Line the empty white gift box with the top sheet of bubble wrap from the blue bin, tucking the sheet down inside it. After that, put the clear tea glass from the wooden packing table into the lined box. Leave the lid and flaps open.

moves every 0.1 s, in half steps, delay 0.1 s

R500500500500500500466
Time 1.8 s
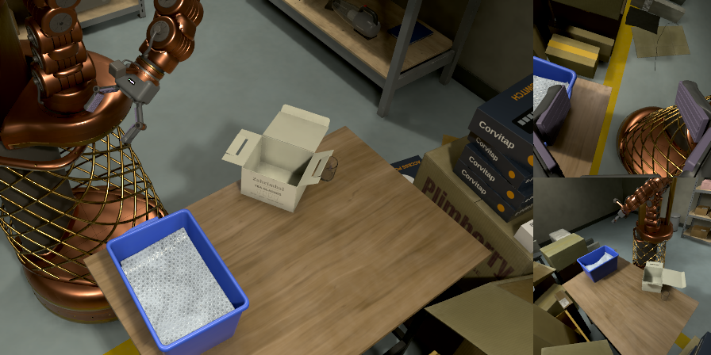C549 R425700457442563449423478560096e435643539

R507512489502492499500
R522530471505478495500
R532544457508468494500
R534548455508464492500
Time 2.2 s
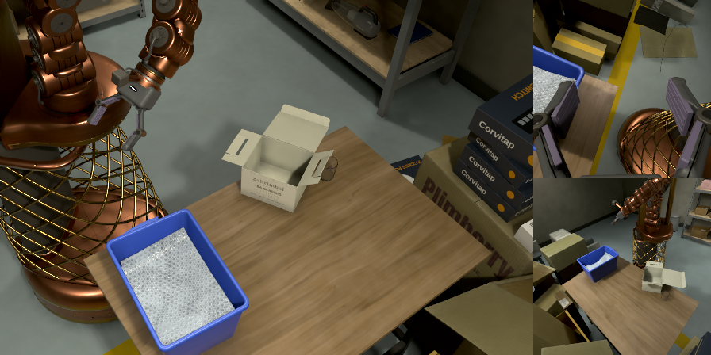C549 R429706452450566444416478549073e435643536

R535550453509462490500
R535550453507460489500
R537550454507460489500
R539548454506460491500
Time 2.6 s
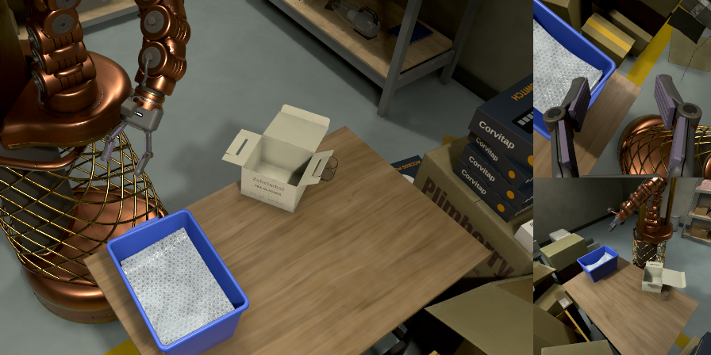C549 R435715443467571438406481527062e432643531

R537550454508462492500
R535552453509462490500
R535552453509460490500
R535550453509460490500
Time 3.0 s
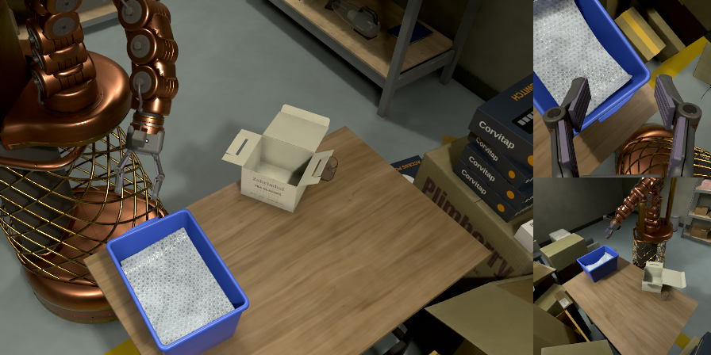C549 R442725433488577437401485500062e428644520

R537548454509462490500
R537548454507462489500
R537550454507460489500
R536548456509460490500
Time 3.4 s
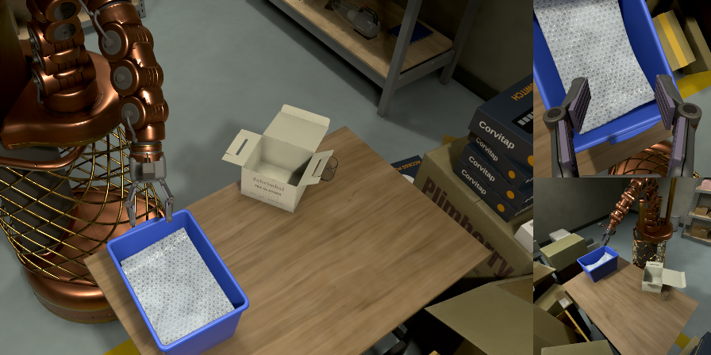C549 R450736424509581442404491473062e421646503

R534544455507462489500
R531544459506466491500
R521536468505474495500
R510516484
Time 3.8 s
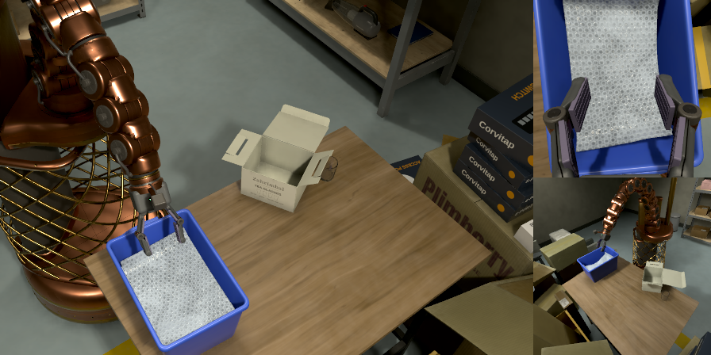C549 R457746415528583452414499448062e409656480

R501502496499496498500
hold
hold
R504530493504500501500
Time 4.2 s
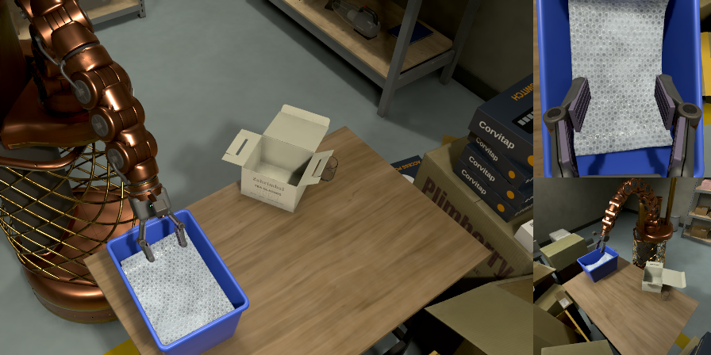C549 R457746414530583452415500447062e408656479

R509562488507500504500
R515588483511500507500
R516592486511500507500
R516600486513500507500
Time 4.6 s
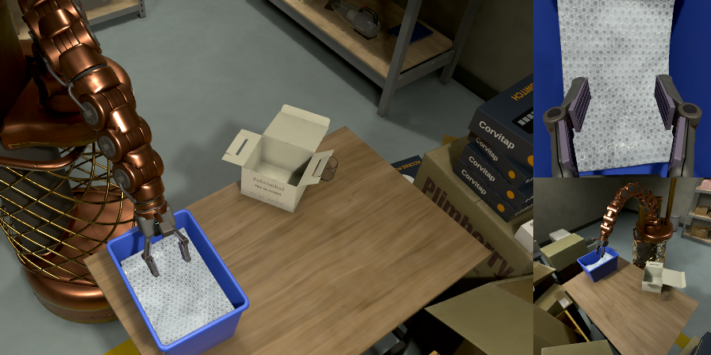C549 R460762411527587459415500447062e413667470

R514598485511498507500
R511600490
R505594495501500502500
R502580499
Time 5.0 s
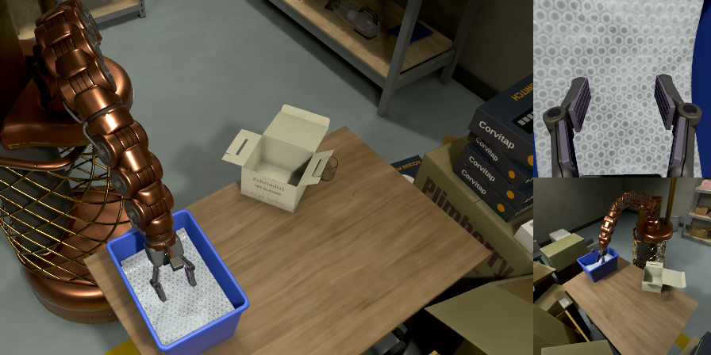C549 R462783409524590464416500446062e419683463

R502560499
R500544500
R500532500
R500516500
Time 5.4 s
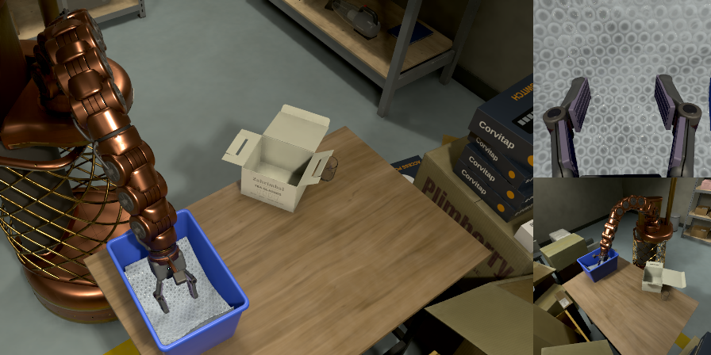C549 R462793409523590464416500446062e422690461

R500506500
hold
hold
R500504500500500500490
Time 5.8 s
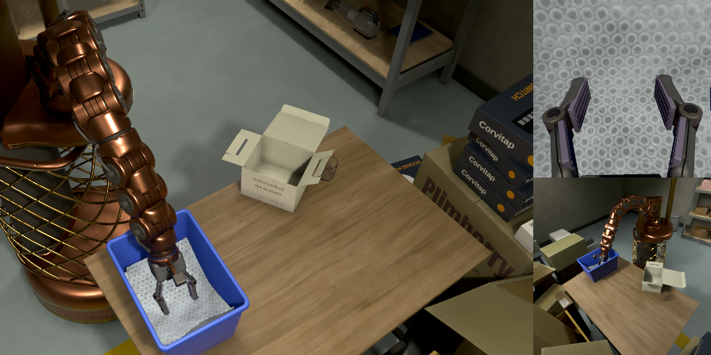C549 R462794409524590463416500446062e422690461

R500504500500500500490
R499504502500500500490
R499504502500500500490
R502506501500500500490
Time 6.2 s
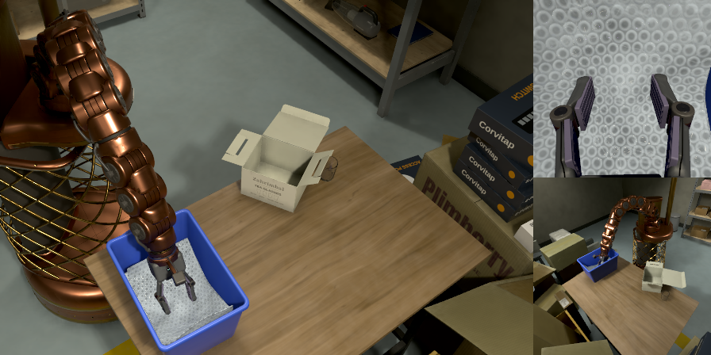C549 R462793409524590463416500446050e422690461

R502506501500500500490
R499508502502500501490
R499508502501500502490
R500508500499500502490
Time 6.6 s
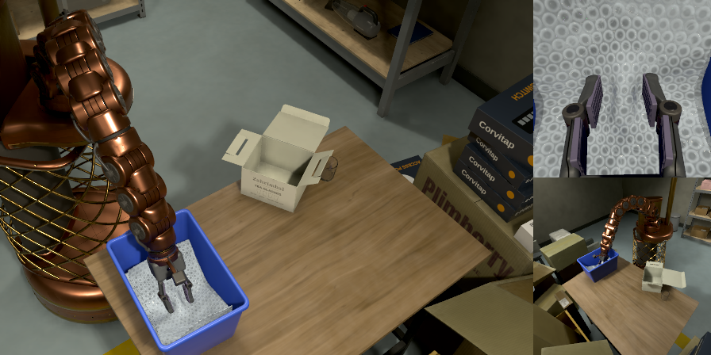C549 R462793409524590463416500446035e422690461

R502508501500500500490
R499508502502500501490
R499508502502500501500
R499508502502500501497
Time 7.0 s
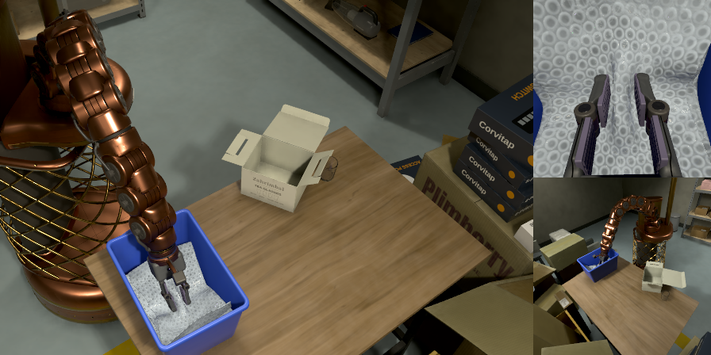C549 R462793409524590463416500446023e422690461

hold
hold
R501506502500500500500
hold
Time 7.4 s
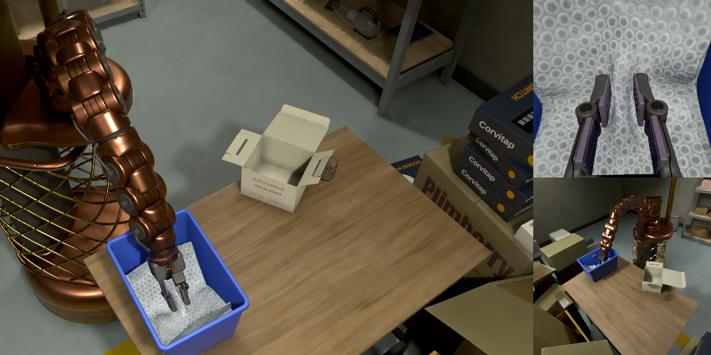C549 R462793409524590463416500446021e422690461

R499504504
R499504504502500501497
R499506502502500501496
R499506502502500501509
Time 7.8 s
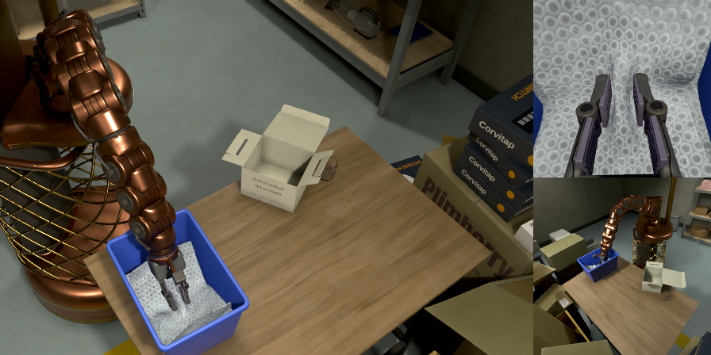C549 R462793409524590463416500446019e422689461

hold
R501504502
R501494502
R499480502
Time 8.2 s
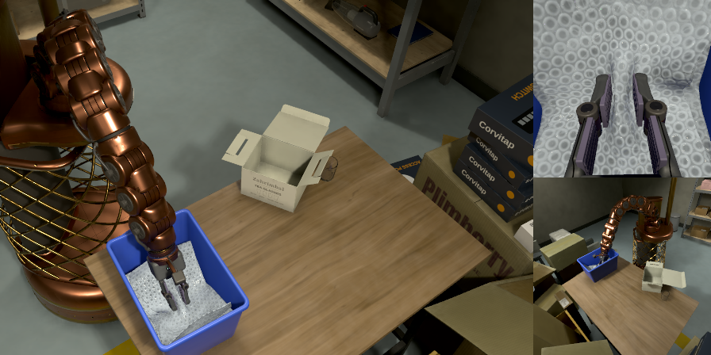C549 R462793409524590463416500446020e422690461

R500464500
R502454501
R502466501
Re505486503
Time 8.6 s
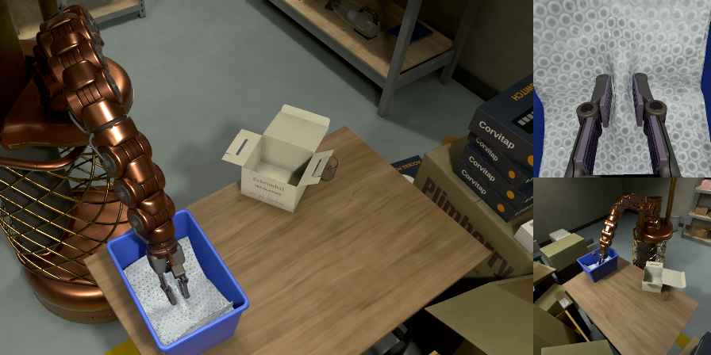C549 R462785409524590463416500446020e420684463

hold
hold
hold
hold
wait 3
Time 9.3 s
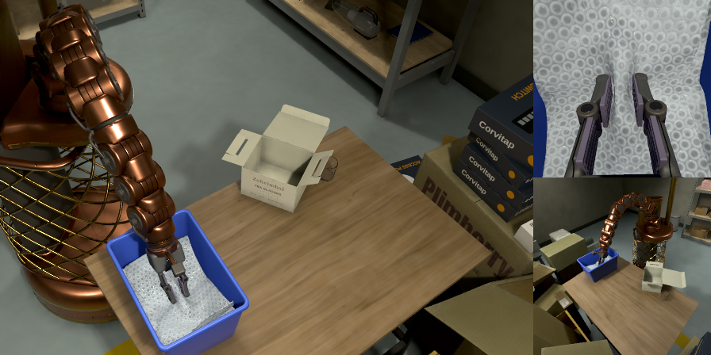C549 R462785409524590463416500446020e421683463

R500492500500500500490
R500484500500500500490
R500478500500500500490
R500474500498500499493
R500452500498498499494
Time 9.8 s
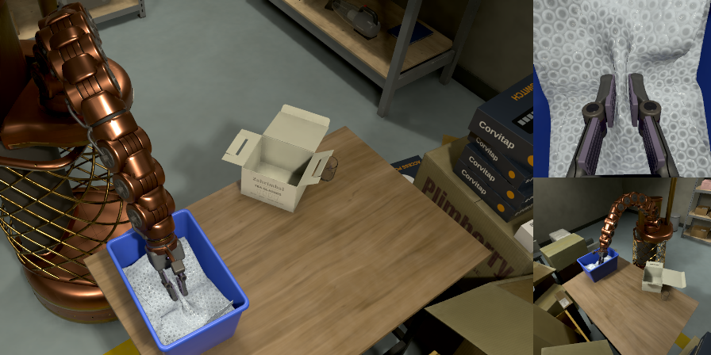C549 R462782409524590463416500446011e420681464

R500428500496498499500
R500406500495498497500
R502392499495496497500
R503384505495496497500
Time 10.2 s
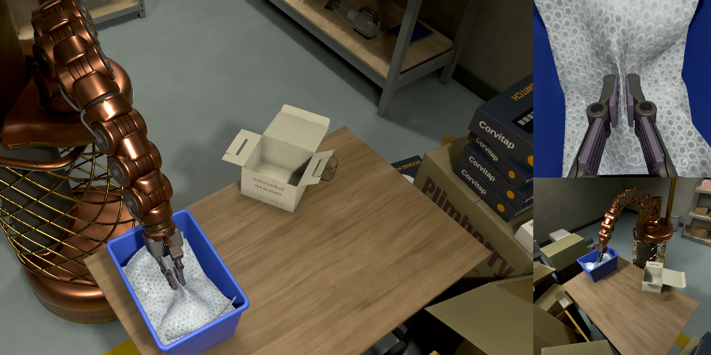C549 R462765409526588460417500445006e414668469

R511390515497496497500
R523400537497492497500
R537424563496488499500
R548452585498486499500
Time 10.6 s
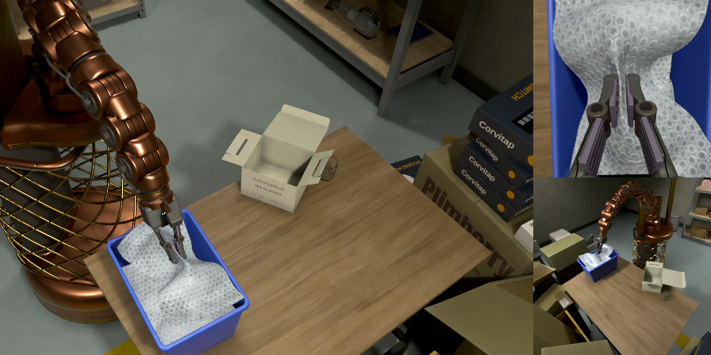C549 R465743415530586459419500441006e411656479

R555480597500484500500
R558498602502482501500
R558500604502482501500
R558504604502484501500
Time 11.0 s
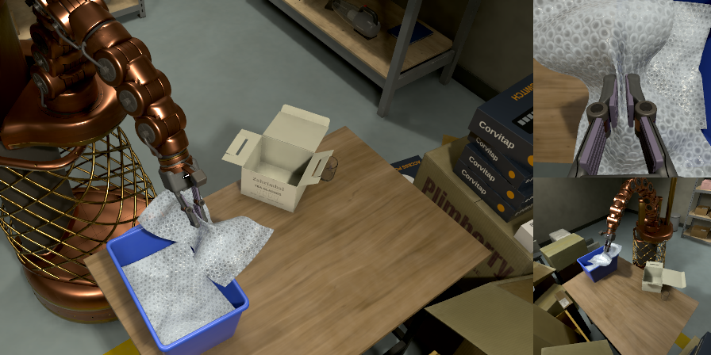C549 R476738434534586461426499433006e416650491

R557506606502484501500
R560504604502484499500
R560504604502484499500
R559506606502484501500
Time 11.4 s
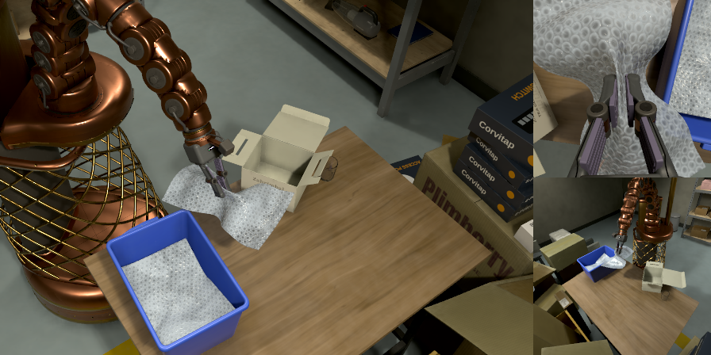C549 R488739455538586465434500425006e424648503

R557506606502484501500
R558504604502484501500
R558502604502484501500
R557502606502484501500
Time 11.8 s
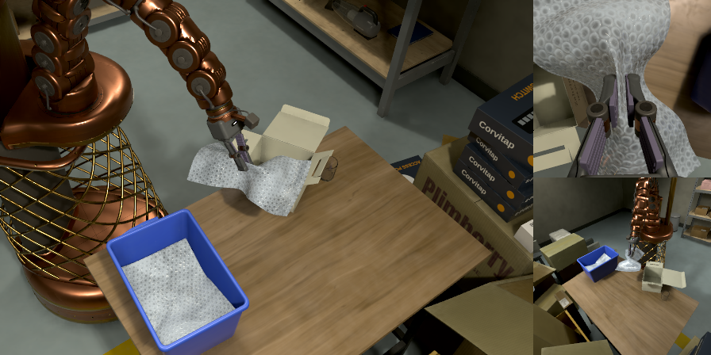C549 R498740474541586469441499419006e430647512

R558504604502484501500
R556512601502480501500
R555522599502478501500
R548548587505482505500
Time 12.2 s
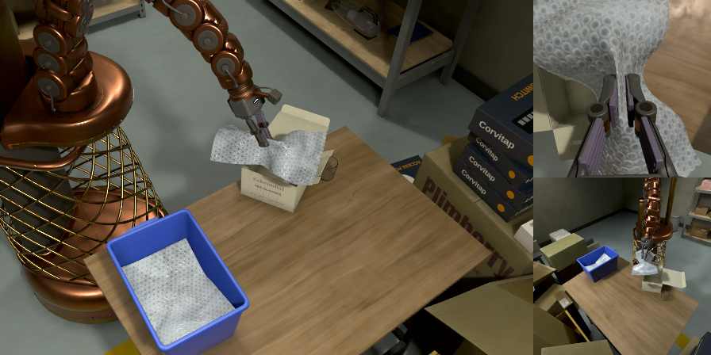C549 R510741496543586475451499413006e438648524

R538574570506488510500
R524590543506492510500
R511582521506494508500
R502554507505496505500
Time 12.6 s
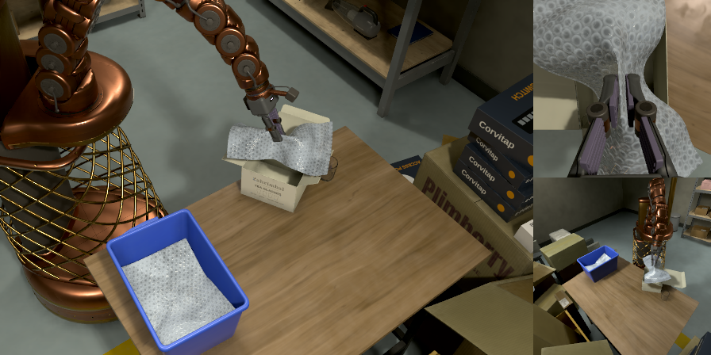C549 R519755510540590482459500409006e452658528

hold
R498502501500498500500
hold
R500500500
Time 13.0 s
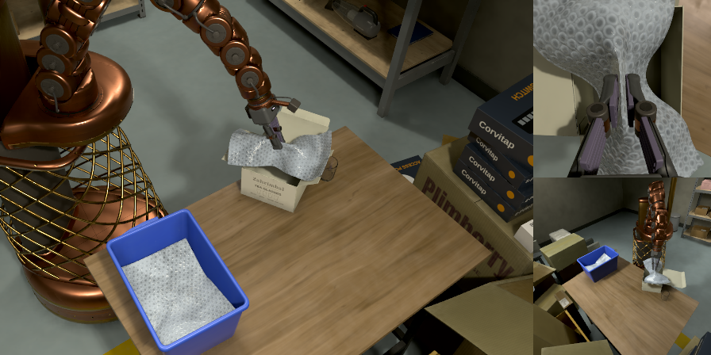C549 R519760511539591483461500408006e453660527

hold
R502518499501500504500
R503548497504500509500
R505574495507500514500
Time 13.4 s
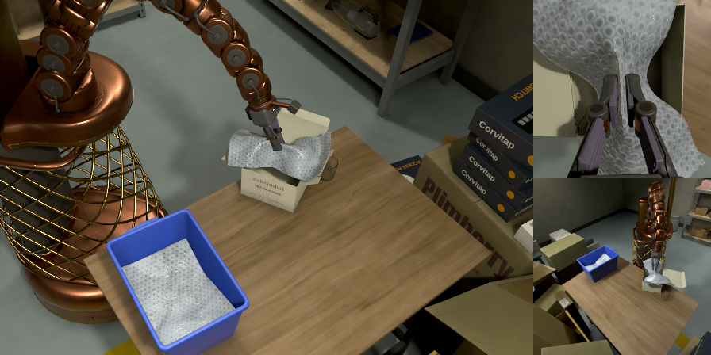C549 R519765511536592485461500408006e456663526

R505586495508500519500
R505588497508500519500
R503586497506500518500
R503582497505500514500
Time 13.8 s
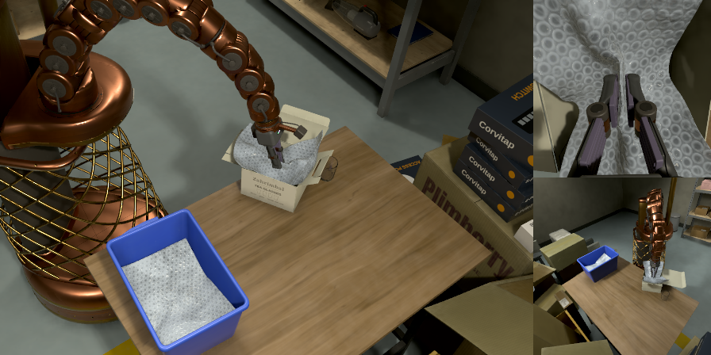C549 R520781510525596490461500408006e463673522

R502578499
R502564499
R502546501
R500530500
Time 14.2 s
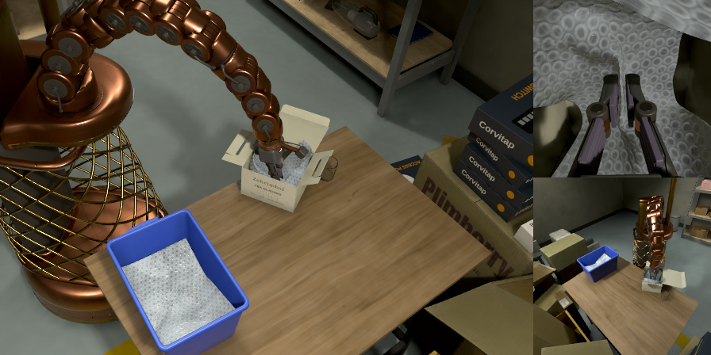C549 R521796509520598491461500408006e471688520

R498512499
hold
hold
R498508499500500500540
R498506499500500500540
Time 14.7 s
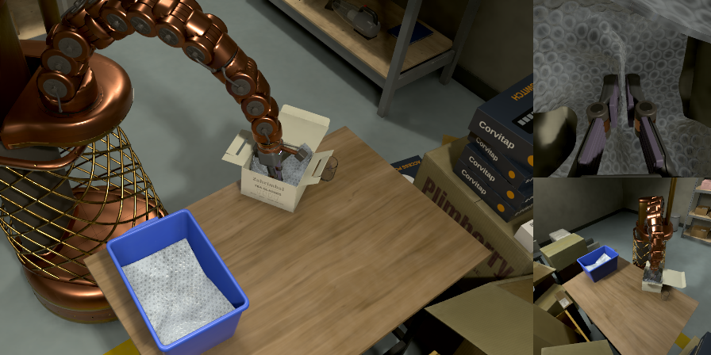C549 R521797509521597491461500408006e471688520

R498504499499500502540
R499504502501500502540
R499504502502500501540
R500506500500500500540
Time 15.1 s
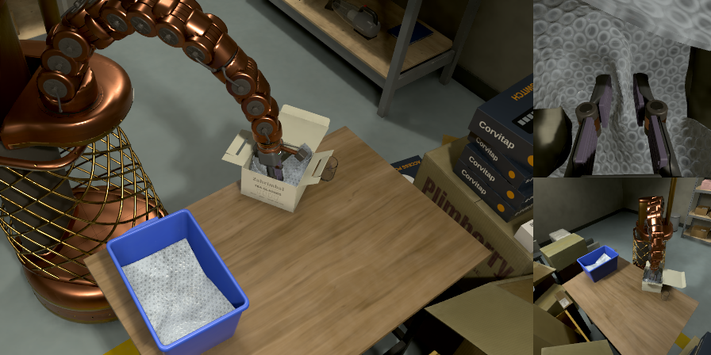C549 R521797510520598491461500408030e471688520

R501506498500500500540
R500506500500500500534
R500508500
R502508499
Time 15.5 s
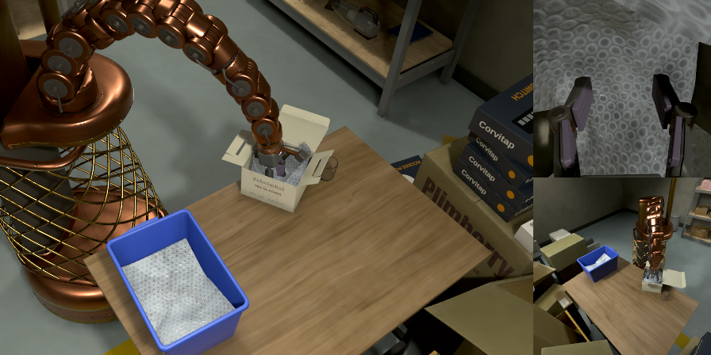C549 R521798509520598491461500408066e472689520

R502508499
R502506501
hold
hold
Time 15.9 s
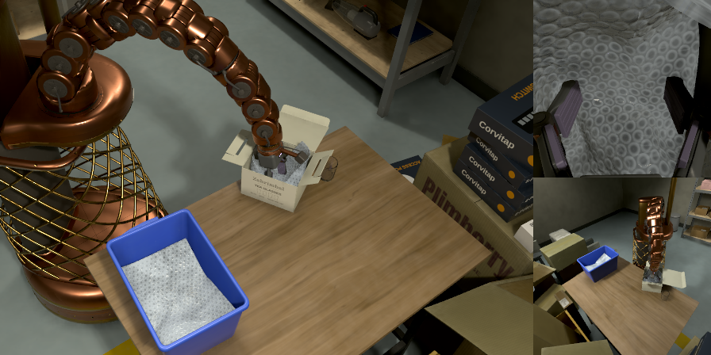C549 R521799509520598491461500408078e472690520

hold
hold
hold
R502468501
R502432501
